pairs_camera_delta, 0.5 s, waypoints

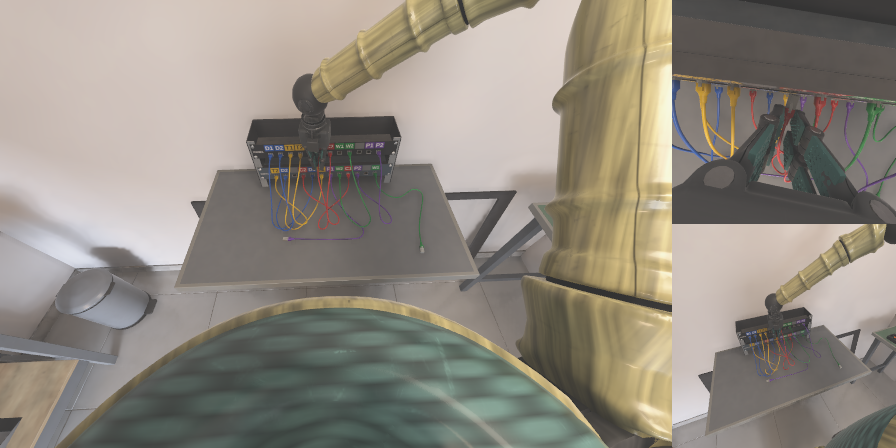R -56 -204 766, 1 42 91, 99 11 -6, 11. Base. Head -3 54. Camera 675, 0 -59 -81

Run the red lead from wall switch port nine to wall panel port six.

position x=+0 y=-4 z=+3 rotation rx=+0.0 ry=+0.0 rz=+0.1 grip=-11 | base forward=+0 left=+0 turn_left=+0.0
